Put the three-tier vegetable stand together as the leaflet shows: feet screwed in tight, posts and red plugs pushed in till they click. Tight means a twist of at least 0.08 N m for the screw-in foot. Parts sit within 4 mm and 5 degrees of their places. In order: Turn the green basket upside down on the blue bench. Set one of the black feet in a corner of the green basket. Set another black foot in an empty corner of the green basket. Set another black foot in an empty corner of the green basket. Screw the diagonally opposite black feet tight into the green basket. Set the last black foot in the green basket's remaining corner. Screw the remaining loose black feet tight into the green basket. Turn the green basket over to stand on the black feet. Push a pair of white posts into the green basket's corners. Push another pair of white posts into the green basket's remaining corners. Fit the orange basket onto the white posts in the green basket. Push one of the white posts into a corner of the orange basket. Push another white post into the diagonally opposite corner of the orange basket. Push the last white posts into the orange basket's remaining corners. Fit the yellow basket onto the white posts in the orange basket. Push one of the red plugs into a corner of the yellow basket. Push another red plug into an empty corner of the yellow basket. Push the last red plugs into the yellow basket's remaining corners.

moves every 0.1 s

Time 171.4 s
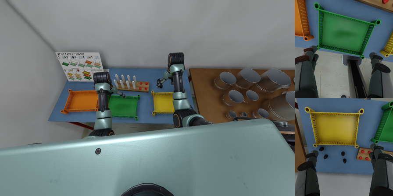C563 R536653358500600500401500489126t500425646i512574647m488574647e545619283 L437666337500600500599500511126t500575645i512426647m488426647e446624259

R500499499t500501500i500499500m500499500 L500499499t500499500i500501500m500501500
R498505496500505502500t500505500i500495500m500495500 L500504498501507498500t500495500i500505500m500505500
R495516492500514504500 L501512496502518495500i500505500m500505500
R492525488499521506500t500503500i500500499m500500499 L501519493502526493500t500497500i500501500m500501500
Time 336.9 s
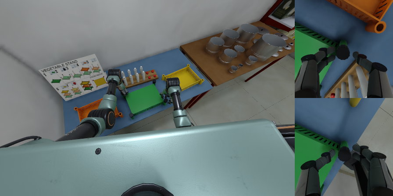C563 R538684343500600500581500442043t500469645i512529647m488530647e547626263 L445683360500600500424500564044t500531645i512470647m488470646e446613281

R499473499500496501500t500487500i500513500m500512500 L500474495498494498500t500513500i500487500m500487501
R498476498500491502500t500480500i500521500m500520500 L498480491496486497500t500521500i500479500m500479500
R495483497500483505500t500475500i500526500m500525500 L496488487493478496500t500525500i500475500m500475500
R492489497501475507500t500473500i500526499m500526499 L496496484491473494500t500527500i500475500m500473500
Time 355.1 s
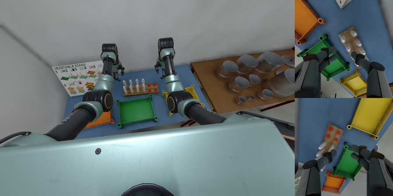C563 R522645376500600499559500419036t500473645i512526647m488525647e537604300 L445653377500600500544500590035t500527646i512474647m488474647e445597297

R500521499e500520502 L500521499e499518503
R500525500e500521501 L500525499e499519503
R500525499e501521501 L500525499e499519502
R500520498e500519501 L500519499e499518502
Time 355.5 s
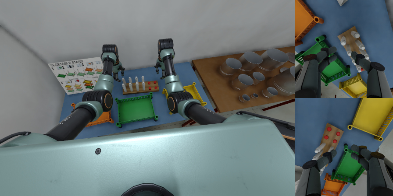C563 R522646376500600499559500419036t500473645i512526647m488526647e537604299 L445655377500600499544500590036t500527646i512474646m488474647e445597297

R500519498e500519502 L500518498e499518502
R500519498e500519502 L500519498e500518502
R501519499e500519502 L500519498e499518502
R501518499e500518502 L500518499e500517502
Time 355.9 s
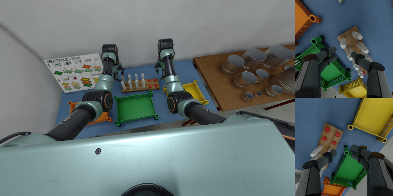C563 R522646376500600499559500419036t500473645i512526647m488526647e537606300 L445654377500600500544500590036t500527646i512474646m488474647e445598297

R500516499e500518502 L500516499e500517502
R500510499e499515503 L500510499e500515503
hold
R500499499 L501499498
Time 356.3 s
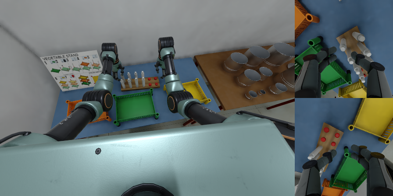C563 R522644376500600499559500419036t500473645i512526647m488526647e537605300 L445652377500600500544500590036t500527646i512474646m488474647e445598297

hold
hold
hold
L500508498
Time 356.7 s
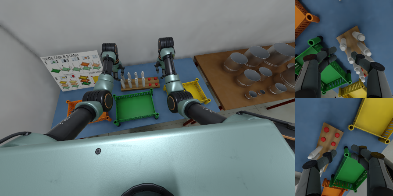C563 R522644376500600499559500419036t500473645i512526647m488526647e537605300 L446653377500600500544500590036t500527646i512474646m488474647e445598297

L500517498
L500524497
L500527498t500495500i500504500m500505500
L500525498t500488500i500512500m500512500
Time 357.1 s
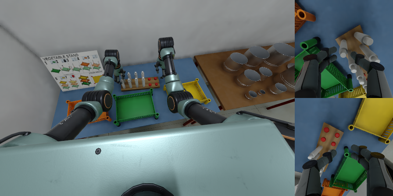C563 R522644376500600499559500419036t500473645i512526647m488526647e537605300 L446663377500600499544501590034t500526646i512475646m488475647e445598297

L500520499t500488500m500512500
L500511499t500497499i500502499m500503499
L500502498t500488494i500509496m500509496
Lt500477488i500517492m500517492
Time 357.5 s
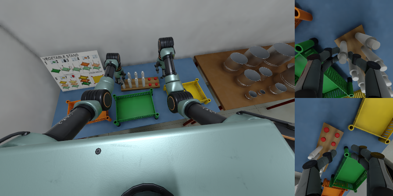C563 R522644376500600499559500419036t500473645i512526647m488526647e537605300 L445669377500600499544500590016t500516644i512483645m488484646e444597298

Lt500472485i500522491m500522491
Lt500473485i500523490m500522490
Lt500473485
L501498499i500523490
L501492499
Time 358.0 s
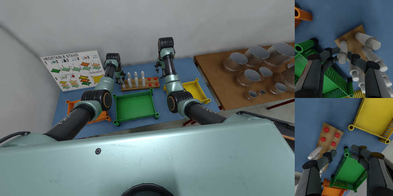C563 R522644376500600499559500419036t500473645i512526647m488526647e537605300 L445669377500600499544500590013t500515644i512483645m488485645e444597298

L500484499
L500479498
L500479498
L500481498
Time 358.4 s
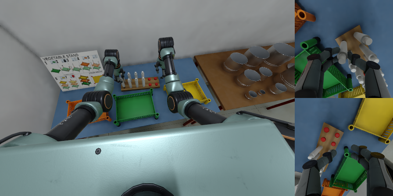C563 R522644376500600499559500419036t500473645i512526647m488526647e537605300 L446661377500600500544500590013t500515644i512483645m488485645e445598297

L500485498
L500491498
hold
hold
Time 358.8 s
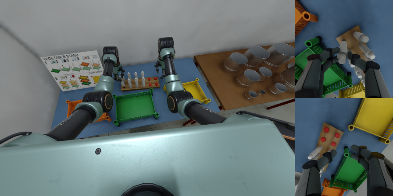C563 R522644376500600499559500419036t500473645i512526647m488526647e537605300 L446657376500600500544500590013t500515644i512483645m488485645e445599297

B501501501
B504509507
B510522517
B515534525
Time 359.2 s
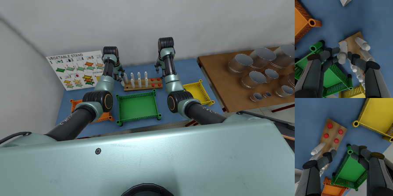C563 R521644376499600500559500419036t500473645i512526647m488526647e536605300 L444657377499600500544500590013t500515644i512483645m488485645e445598298

B517538528
L494501500 B515533525
B509520515
hold
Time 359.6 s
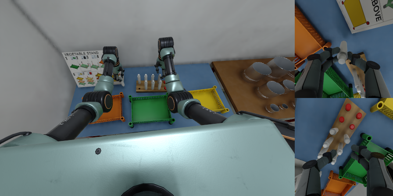C563 R524644375501600499559499419036t500473645i512526647m488526647e541605298 L447658376501600499544500590013t500515644i512483645m488485645e450598295

hold
hold
hold
hold
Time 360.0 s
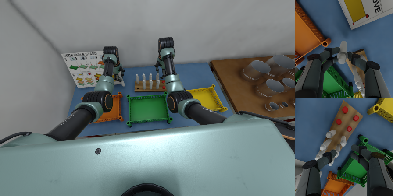C563 R522644376499600500559500419036t500473645i512526647m488526647e535605301 L445657377500600500544500590013t500515644i512483645m488485645e443598297

hold
hold
hold
hold
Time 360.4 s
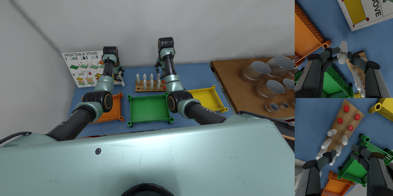C563 R522644376500600499559500419036t500473645i512526647m488526647e537605300 L446657377500600500544500590013t500515644i512483645m488485645e445598297

hold
R500509499
R500518500
R501519499
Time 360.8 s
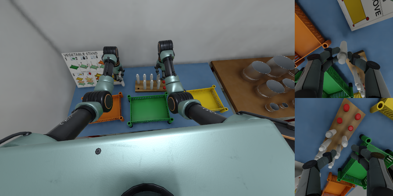C563 R523649376500600499559499419036t500473645i512526647m488526647e537606299 L446657377500600500544500590013t500515644i512483645m488485645e445598297

R501515499500501500500
R501509499
hold
hold
R500499499
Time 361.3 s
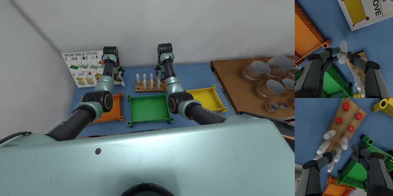C563 R523653376500600499558499419036t500473645i512526647m488526647e538606299 L446657377500600500544500590013t500515644i512483645m488485645e445598297

hold
hold
R500507496501500500500
R500516495
R500524496501500500500
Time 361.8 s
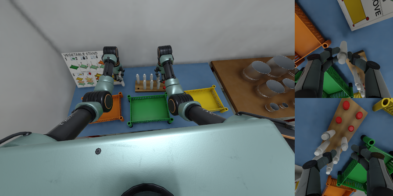C563 R523655375500600500558500419036t500473645i512526647m488526647e538608297 L446657377500600500544500590013t500515644i512483645m488485645e445598297

R500527498t500504500i500496500m500495500
R500526499t500512500i500488500m500487500
R500519499i500488500
R500511499t500507500i500494499m500494499
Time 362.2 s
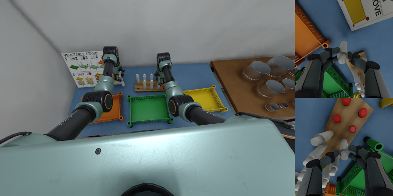C563 R523668375500600500558500419019t500482645i512518647m488517647e539609297 L445657377500600500544500590013t500515644i512483645m488485645e445598297

Rt500501500m500498499
Rt500511495i500492496m500491496
Rt500522489i500483493m500483493
Rt500527486i500479492m500479491
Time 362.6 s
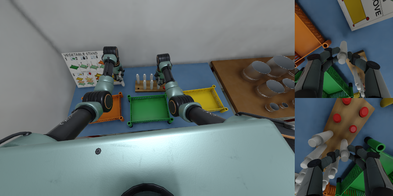C563 R523668375500600500558500419016t500483645i512516646m488515646e539609297 L446657377500600500544500590013t500515644i512483645m488485645e445598297

Rt500527486i500478491m500479491
Rt500527485m500479490
Rm500479491
Rt500526486m500480491
R499499499
hold
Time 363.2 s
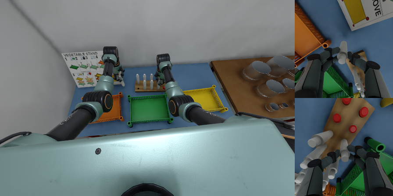C563 R522669375500600500558500419013t500484644i512516646m488514646e539609297 L445657377500600500544500590013t500515644i512483645m488485645e445598297

hold
Lt500474486i500524489
hold
R500493499 L502493497
R500483499 L506482493
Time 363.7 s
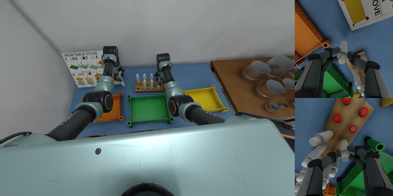C563 R522667375500600500558500419013t500484644i512516646m488514646e539609296 L446656376500600500544500590013t500515644i512483645m488485645e445599296

R500471499 L511470489500501500500
R500461500501499500500 L515461486500502500500
R499455503 L514463487
R498451506500498500500 L511470490
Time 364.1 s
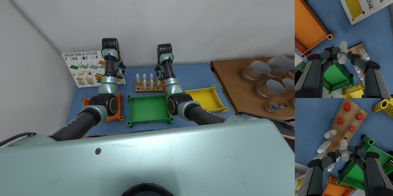C563 R522652376500600501559501419013t500484644i512516646m488514646e537607298 L451642372500600500545500589013t500515644i512483645m488486645e451601294

R497457506 L506482494
R497467505499498500500 L502492497
R498479502
R500490500
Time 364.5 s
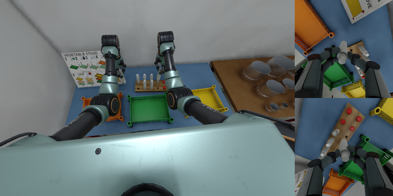C563 R521638378500600500561500421013t500484644i512516646m488514646e536602303 L453638370500600500545500589013t500515644i512483645m488486645e453601293

L501499498500501500500
hold
hold
hold
hold
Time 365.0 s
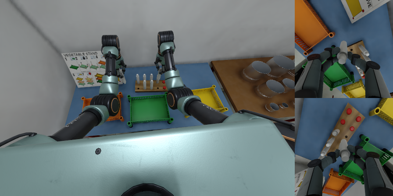C563 R521638379500600500561500421013t500484644i512516646m488514646e536602303 L453638370500600500546500589013t500515644i512483645m488486645e453601293

L499499500
hold
hold
hold
B496499500
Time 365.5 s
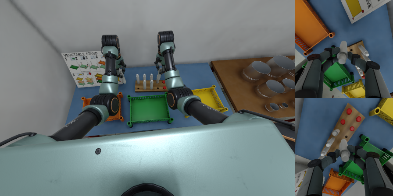C563 R521638379500600500561500421013t500484644i512516646m488514646e536602303 L453638371500600500546500589013t500515644i512483645m488486645e452601294

B484497498
R500498497 B469494496
R501496494501500500500 B456492495
B451491495
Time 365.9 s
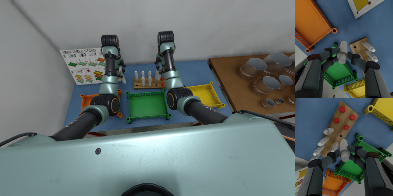C563 R521638377500600500561500421013t500484644i512516646m488514646e536602300 L453638369501600499546501589013t500515644i512483645m488486645e453601291

B451491494
B460492495
B474495497
B491498499
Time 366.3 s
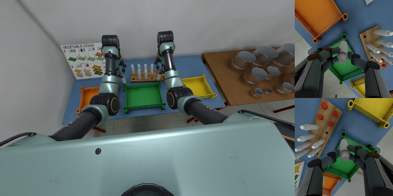C562 R521637380500600501561501421013t500484644i512516646m488514646e535602306 L452637372500600500546500589013t500515644i512483645m488486645e451600297

hold
hold
hold
hold
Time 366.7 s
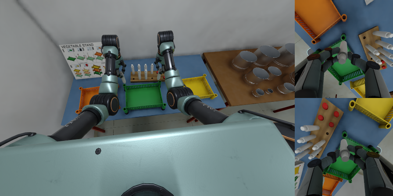C563 R521638378500600500561500421013t500484644i512516646m488514646e536602302 L453638370500600499546501589013t500515644i512483645m488486645e453600292

hold
hold
R500500500
hold
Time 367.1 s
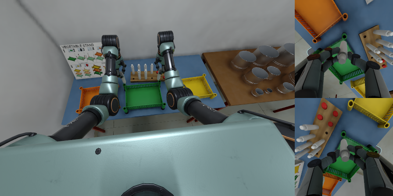C563 R521637379500600501561500421013t500484644i512516646m488514646e536602304 L453638371500600500546500589013t500515644i512483645m488486645e452601294

hold
R500505498 L500505498
R500510498 L500510498
R500508499 L500508498
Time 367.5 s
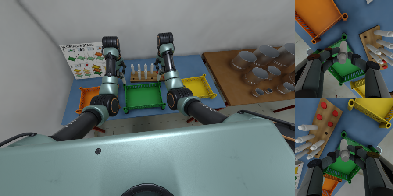C563 R521640379500600500561500421013t500484644i512516646m488514646e536602303 L453640371500600499546500589013t500515644i512483645m488486645e452601293

R500503500 L500504499
hold
hold
hold
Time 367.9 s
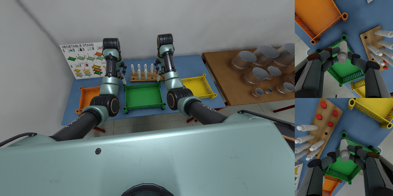C563 R521641379500600500561500421013t500484644i512516646m488514646e536603302 L453642371500600500546500589013t500515644i512483645m488486645e452601293

hold
R500499498
hold
hold
L501498498
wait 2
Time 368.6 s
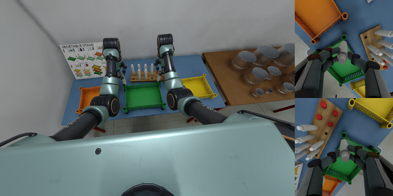C563 R521641379500600500561500421013t500484644i512516646m488514646e536603302 L453641370500600500546500589013t500515644i512483645m488486645e452602293

L500499499
hold
R504501502499500499500 L496501502499500500500
R511504508498500498500 L490504507498499501500
R512507510498500498500 L489507508498499501500
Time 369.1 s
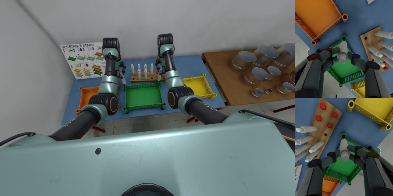C563 R522642380501600499561499421013t500484644i512516646m488514646e537601305 L452642372500600498546501589013t500515644i512483645m488486645e450600295

R506509505 L494509504
R501509500 L499509499
R500508497 L500508497
R500508498 L500507497
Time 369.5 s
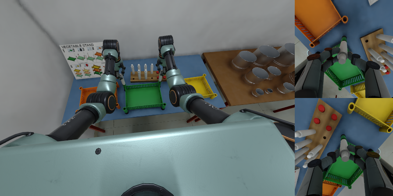C563 R525646382502600498561497421013t500484644i512516646m488514646e539600305 L450646373499600497545503589013t500515644i512483645m488486645e449599295

R500508499 L500508498
R501508499 L500509500
R501507499m500481492 L500508500
R500505498 L500504499
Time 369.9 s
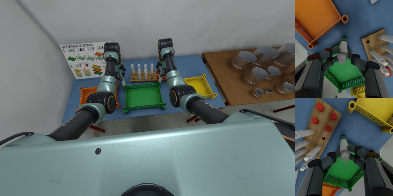C563 R525651382502600498561497421013t500484644i512516646m488514646e539601305 L449651373499600497545503589013t500515644i512483645m488486645e449599295

hold
L500499498
hold
hold
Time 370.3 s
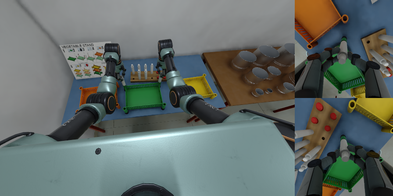C563 R525651382502600498561497421013t500484644i512516646m488514646e539601305 L449651373499600497545503589013t500515644i512483645m488486645e449600295

L500505499
L500510498
L500512498
L500515498
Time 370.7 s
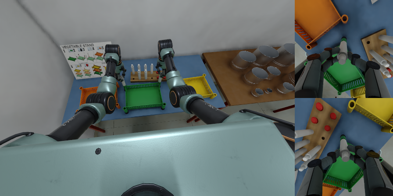C563 R525651383502600498561497421013t500485644i512516646m488514646e539601306 L449653375499600498545502589013t500514644i512483645m488486645e448600297

L500514498t500473485i500522491
R500502502 L500513498
R500507502 L500506498
R499511501 L500499497
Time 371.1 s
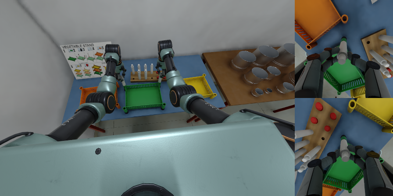C563 R525652383502600498561497421013t500485644i512516646m488514646e539601307 L449653375499600498545503589013t500514643i512483645m488485645e448599297

R499512500 L500498498
R500515498m500478491
L500499499
R501513498t500526486i500476490m500477490
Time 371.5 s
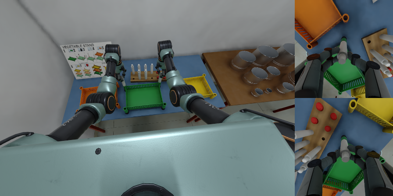C562 R525653384503600499561497421013t500485644i512516646m488514646e539600307 L450653374499600497545503589013t500514644i512483645m488485645e448600297

R501506498t500527485m500477489
R501498498
R501495499 L500496501t500475487i500521492m500520492
R501493499 L500493499t500480490i500517494m500516494
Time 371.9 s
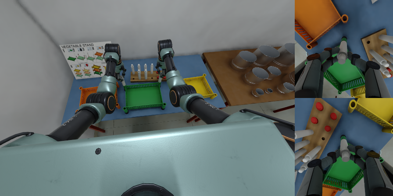C563 R525652382502600497561496421013t500485644i512516646m488514646e539600305 L450652373499600497545503589013t500514644i512483645m488485645e449599295

R500493497 L500493497t500477488i500520492m500518492
R500495497 L499495497t500480490i500517493m500516493
Lt500481491i500517494
Li500516494m500515494
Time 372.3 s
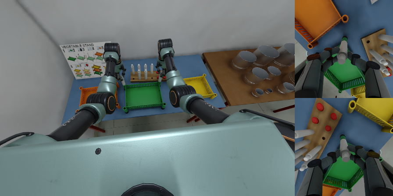C563 R525651382502600498561497421013t500485644i512516646m488514646e539601305 L449651373499600497545503589014t500514644i512483645m488485646e449600295

L500499499t500478489i500519493m500518492
R501498499 Lt500475487i500521492m500520491
Lt500473485i500523490m500522490
Lt500474486i500522491
R500499498 Lt500477488i500520492m500518492
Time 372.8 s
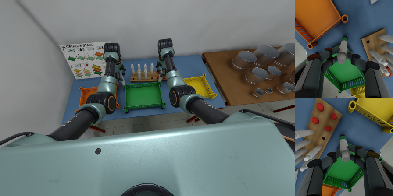C563 R525651382502600498561497421013t500485644i512516646m488514646e539601305 L450651373499600497545503589013t500514644i512483646m488485646e449600295

R500501498 L500501498
R500503498 L500503499t500475487m500520491
R500503499 L500504499
R500502499t500518492i500484494m500485494 L500502498t500483492i500514495m500513495
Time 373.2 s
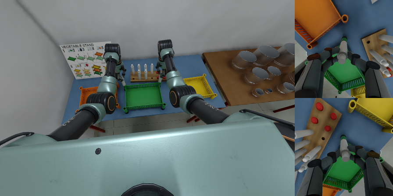C563 R525652382502600498561497421013t500485644i512516646m488514646e539601305 L449652373499600497545503589013t500514644i512483646m488485646e449600295

Rt500504498i500496499m500496499 Lt500496498i500503499m500503499
Rt500499500i500501500m500501500 Lt500501500i500499500m500499500
Rt500498500i500502500m500502500 Lt500502500i500498500m500497500
Rt500498500i500503500m500503500 Lt500503500i500496500m500496500
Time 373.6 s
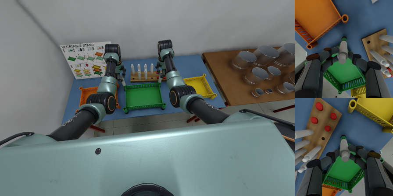C563 R525652382502600498561497421018t500482644i512518646m488516646e539601305 L449652373499600497545503589018t500518644i512481646m488483646e449600295

Rt500495500i500505500m500507500 Lt500505500i500494500m500493500
Rt500491501i500508500m500511500 L500499499t500509501i500492501m500491501
Rt500493501m500510500 Lt500507501i500496501
Ri500504500m500505500
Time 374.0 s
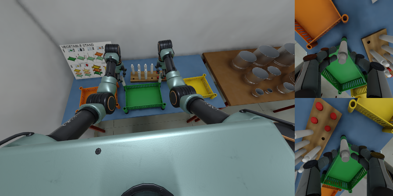C563 R525652382502600498561497421034t500474645i512526646m488526646e539601305 L449653373499600497545503589034t500525645i512474647m488475647e449600295

R501498498m500501500
Rt500499500 Lt500501500
hold
hold
R500488499 L500486499
